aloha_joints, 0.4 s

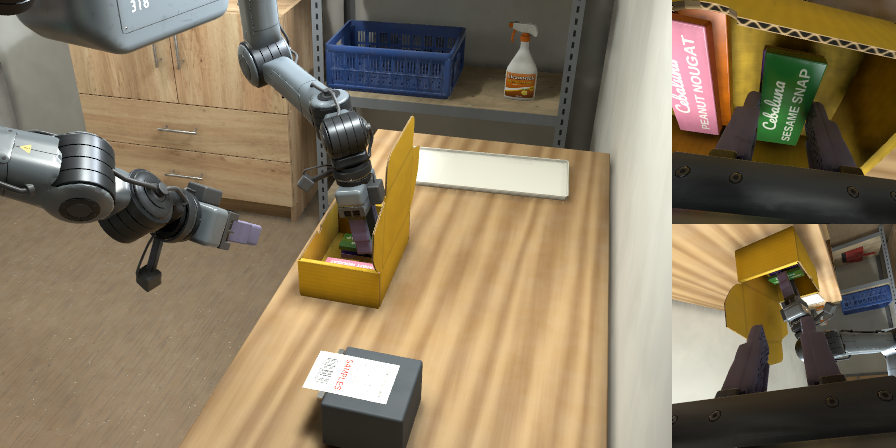R joints 55 79 -90 128 -29 15 41, 312 -158 229, 3 81 -58, -100 2 -1, 33. L joints -17 20 -23 115 -15 -83 60, 322 174 36, 20 6 -98, -27 96 0, 44. Torso joints 559. Base. Camera 923 -836 784, -47 71 -52, 84 54 -2
[-0.296, 0.344, -0.409, 2.012, -0.267, -1.444, 1.053, 0.47, 0.955, 1.375, -1.564, 2.230, -0.499, 0.268, 0.710, 0.35, 0.559, 0.000, 0.000, 0.000]

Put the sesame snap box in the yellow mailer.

[-0.291, 0.353, -0.422, 1.998, -0.260, -1.429, 1.059, 0.65, 0.955, 1.375, -1.564, 2.230, -0.499, 0.269, 0.710, 0.35, 0.559, 0.000, 0.000, 0.000]
